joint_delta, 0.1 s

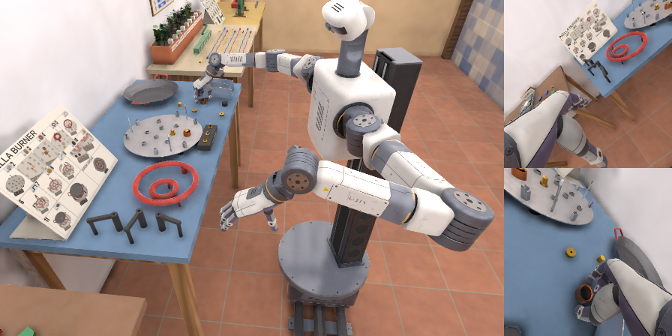R joints 50 73 -52 48 112 -58 -55, 530 -673 20, 0 0 -100, 96 27 0, 30, tips 15 16 124, 15 78 126, 6 43 74, -10 40 66, -21 39 59. L joints 76 100 -60 121 99 -66 3, 421 410 222, 0 0 -100, -94 34 0, 96, tips 15 12 123, 21 -106 124, 4 -106 125, -13 -107 122, -28 -104 102. Torso joints 623. Base. Camera 489 931 819, -11 -77 -63, -99 14 -1

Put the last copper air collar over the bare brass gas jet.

R500500500501499500501499t500503500i500498500m500500500r500500499l501500500 B500500500
